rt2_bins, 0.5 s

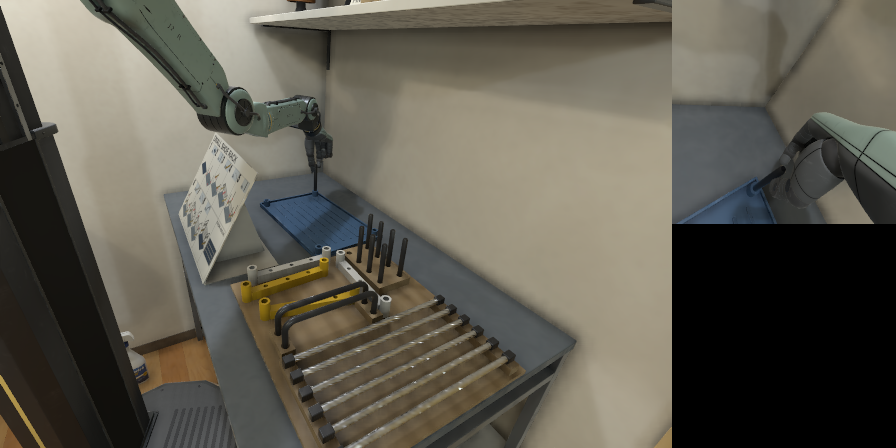R 460 641 131, 3 4 -100, 50 86 5, 13, tips 20 34 149, 21 79 150, 8 52 88, -14 49 79. Base. Camera 365 -568 524, 13 88 -46, 99 -12 5

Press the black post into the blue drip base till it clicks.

0 120 115 145 128 128 128 226 128 128 128 128 128 128 128 128 128 128 128 129 128 128 128
